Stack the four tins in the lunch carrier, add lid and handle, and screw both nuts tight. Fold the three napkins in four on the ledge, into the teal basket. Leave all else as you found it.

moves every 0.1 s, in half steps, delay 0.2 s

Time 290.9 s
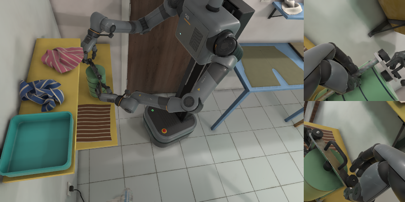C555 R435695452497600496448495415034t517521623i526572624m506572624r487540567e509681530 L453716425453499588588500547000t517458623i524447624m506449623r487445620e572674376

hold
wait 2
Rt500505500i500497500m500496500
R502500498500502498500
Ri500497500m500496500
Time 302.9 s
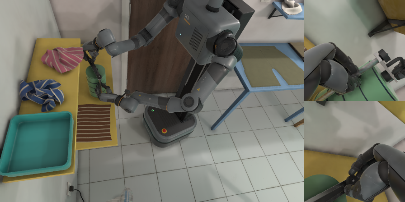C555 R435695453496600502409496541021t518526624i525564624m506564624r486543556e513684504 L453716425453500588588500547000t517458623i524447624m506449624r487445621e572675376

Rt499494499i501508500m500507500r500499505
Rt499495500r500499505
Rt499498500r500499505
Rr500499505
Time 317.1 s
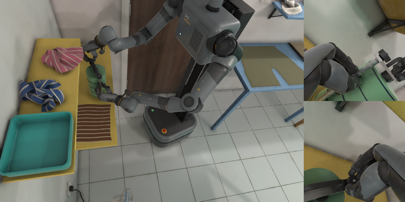C555 R435695453496600501403496525017t517529623i525561624m506562625r486543556e513685509 L453716425453499588588500547000t517459623i524447624m506449623r487445620e572674376

R500498502500522500500
hold
hold
hold
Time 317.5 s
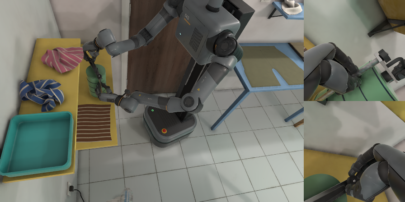C555 R435695452497600502409496541017t517529623i525561624m506562624r486543556e513684504 L453716425453499588588500547000t517459623i524447624m506449623r487445620e572674376

Rt501508498i500497499m500496498
Rt500499500i500499500m500499500
Ri500501500m500501500
R502498502t500499500i500502500m500502500
Rt500499500i500503500m500503500
Rt500498500i500503500m500503500
Rt500494500i501509500m500508500r500499504
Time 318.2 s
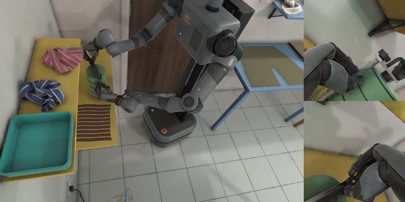C555 R435695453496600502409496541021t517526624i525563625m506564625r486543556e513684504 L453716425453499588588500547000t517459623i524447624m506449623r487445620e572674376

Rt500494500r500498506
Rt500497500r500498507
Rt500501500r500499505
Rt500501500r500500504
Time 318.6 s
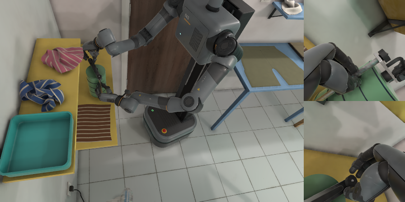C555 R435695453497600502409496541035t517520624i526571625m506572625r487541561e513684504 L453716425453499588588500547000t517459623i524447624m506449623r487445620e572674376

Rt500501500
Rr500500502
R502496500
R502494500500492500500
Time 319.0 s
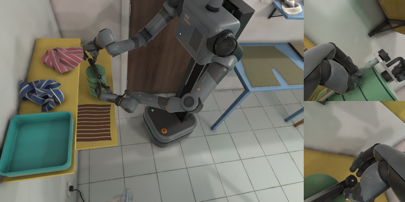C555 R435695453497600502409496541035t517521624i526573625m506572625r487541566e513684504 L453716425453499588588500547000t517459623i524447624m506449623r487445620e572674376

R502496500500476500500
R502500500500466500500e500508536
R502500500500464500500
R502500500500462500500
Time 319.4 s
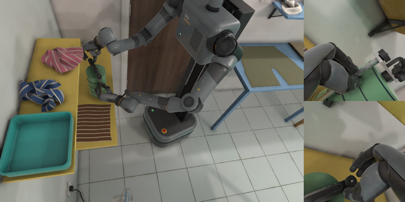C555 R435694453496600502405496530035t517521624i526573625m506572625r487540567e513685506 L453716425453499588588500547000t517459623i524447624m506449623r487445620e572674376

R502498498500462500500
R502498498498464500500
R502498500498464500500
R502500502500462500500
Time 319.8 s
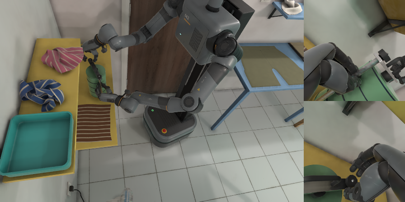C555 R435694452496600501400496500035t517521624i526573625m506572625r487540567e513686515 L453716425453499588588500547000t517459623i524447624m506449623r487445620e572675376

R502498500500462500500
R502498500500464500500
R502500500500464500500
R502498500498462500500
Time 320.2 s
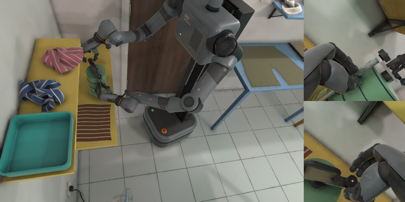C555 R435695453496600500404496472035t517521624i526573625m506572625r487540567e513686521 L453716425453499588588500547000t517459623i524447624m506449623r487445620e572675376

R502498500498462500500
R502498500500464500500
R502498500500464500500
R504500500498464500500 Lt505477490r500504498
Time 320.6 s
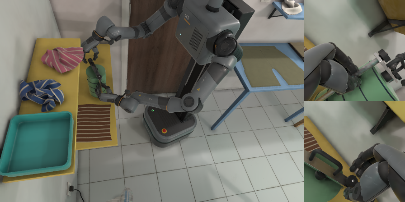C555 R435694452496600498416496447035t517521624i526573625m506572625r487540567e512685526 L453716425453499588588500547000t517459623i524447624m506449623r487445620e572675376

R502500500498464500500
R502500500500462500500
R502500500500462500500
R502500500500464500500
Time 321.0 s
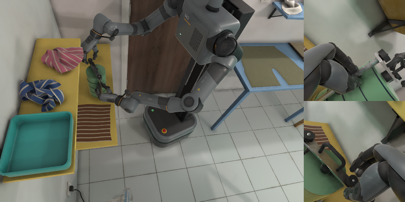C555 R436695452497600497434496425035t517521624i526573625m506572625r487540567e510683529 L453716425453499588588500547000t517459623i524447624m506449623r487445620e572675376

R502500500500464500500
R502498500500472500500
R500500502500486500500
hold
